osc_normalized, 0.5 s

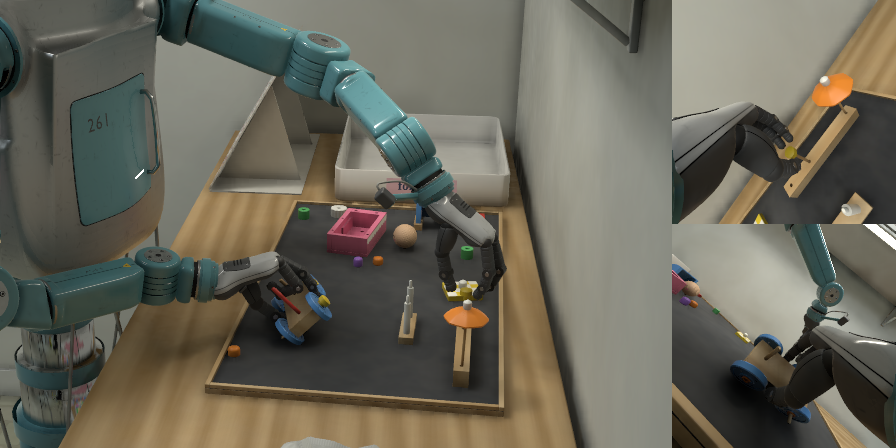R 420 33 51, 60 35 -72, 62 36 70, 26, tips 15 20 124, 15 77 125, 6 45 63. L 664 87 105, 0 0 -100, -100 1 0, 27, tips 15 -26 124, 24 -68 125, 6 -68 125. Base. Camera 1039 -1370 791, -34 86 -37, 93 37 1

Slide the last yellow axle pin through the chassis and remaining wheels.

[0.000, 0.000, 0.000, 0.000, 0.000, 0.000, 0.76, 0.000, 0.000, 0.000, 0.000, 0.000, 0.000, 0.000, 0.000, 0.000, -0.001, -0.002, -0.007, 0.000, 0.000, 0.000, 0.60, -0.001, -0.032, 0.000, 0.000, 0.025, 0.000, 0.006, 0.032, 0.000, 0.000, 0.000, 0.000]
